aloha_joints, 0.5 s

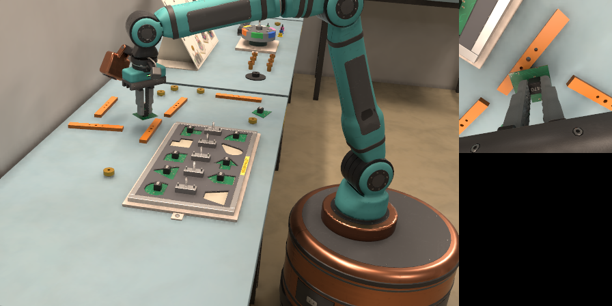R joints -22 15 86 -1 78 66, 758 277 60, 0 -1 -100, 70 71 -1, 15. Camera 462 1683 647, 4 -90 -44, -100 -7 6
[-0.381, 0.266, 1.504, -0.010, 1.370, 1.159, 0.14]

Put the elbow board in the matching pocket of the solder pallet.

[-0.542, 0.180, 1.597, -0.006, 1.362, 0.812, 0.00]
